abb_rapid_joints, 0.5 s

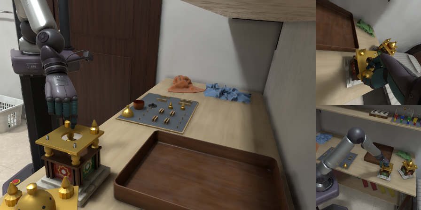R joints 14 42 18 97 -62 10 54, 640 8 170, 0 0 -100, 100 0 0, 15, tips 13 26 125, 18 68 126, 7 45 70, -10 40 63, -21 41 56. Torso joints 735. Camera 1263 -113 472, -77 52 -37, 54 84 8
MoveAbsJ [14.1,42.1,17.8,96.8,-62.4,10.2,54.1], vmax, fine, tool0;
g_MoveTo 15.3;
Set_thumb [13.2,26.2,124.8];
Set_index [17.8,68.2,125.9];
Set_middle [6.8,44.7,69.7];
Set_ring [-9.6,40.1,62.8];
Set_little [-20.9,40.6,56.4];
Set_torso [735.3];

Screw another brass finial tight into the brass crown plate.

g_MoveTo 0.0;
Set_thumb [7.3,42.8,123.0];
Set_index [24.9,51.2,123.0];
Set_middle [6.8,44.7,69.2];
Set_ring [-9.7,40.1,62.7];
Set_little [-20.5,40.6,56.5];
